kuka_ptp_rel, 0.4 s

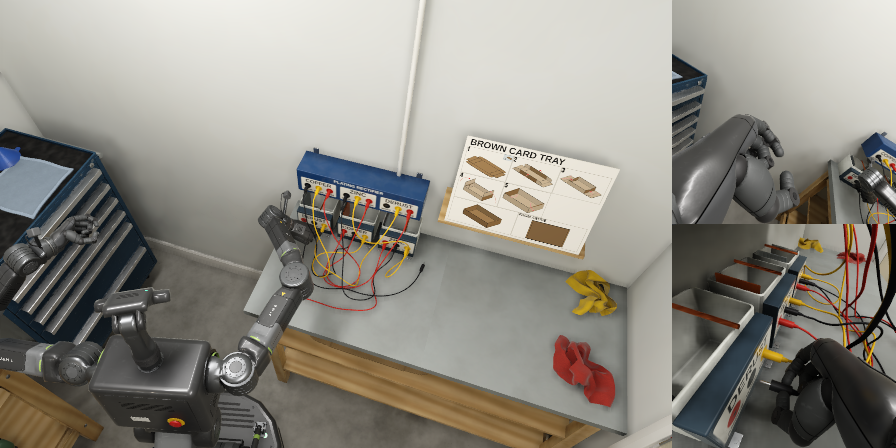R joints 98 26 -99 55 53 -96 146, 689 -349 40, 41 -13 -90, -29 -96 0, 1, tips 17 34 106, 18 57 108, 6 45 63, -10 43 56, -22 42 51. L joints 146 89 -97 123 103 -54 86, 427 260 372, 30 -85 -42, -94 -34 0, 10, tips 17 -29 106, 18 -65 108, 6 -43 74, -10 -40 66, -21 -39 60. Torso joints 200. Base. Camera -404 -536 1602, 59 5 -81, 7 -100 -1

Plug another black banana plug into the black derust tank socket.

R: PTP_REL {A1 -0.33, A2 -2.13, A3 0.28, A4 -5.04, A5 -0.24, A6 1.63, A7 -2.40}
R: GRIP(0.0)
